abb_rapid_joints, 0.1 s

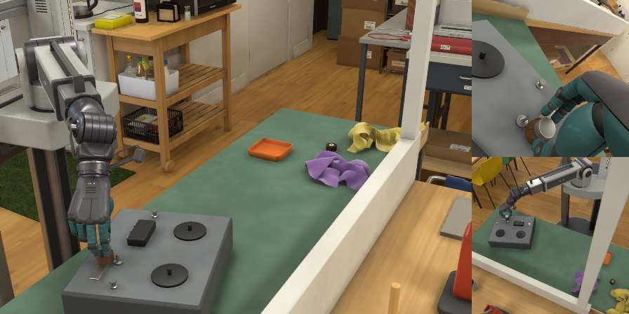R joints 44 89 78 -16 -57 29, 503 -483 126, 0 2 -100, 37 -93 -2, 30, tips 16 25 122, 24 70 123, 6 70 123, -8 32 78, -18 32 70. Torso joints 713. Base. Camera 1107 -1296 777, -33 84 -43, 93 36 -1
MoveAbsJ [44.4,89.5,77.8,-15.9,-57.0,28.9], vmax, fine, tool0;
g_MoveTo 30.0;
Set_thumb [15.5,25.2,121.8];
Set_index [24.1,70.1,122.8];
Set_middle [5.7,70.3,122.8];
Set_ring [-8.4,31.7,78.5];
Set_little [-18.4,32.3,70.4];
Set_torso [713.4];
Set_base [0.0,0.0,0.0];

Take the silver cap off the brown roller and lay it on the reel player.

MoveAbsJ [39.3,89.3,107.5,-32.7,-71.2,63.7], vmax, fine, tool0;
g_MoveTo 28.6;
Set_thumb [14.5,26.2,121.8];
Set_index [24.1,69.1,122.8];
Set_middle [6.7,69.3,122.8];
Set_ring [-8.4,31.6,78.3];
Set_little [-18.1,32.3,70.0];
Set_base [0.2,0.0,0.0];
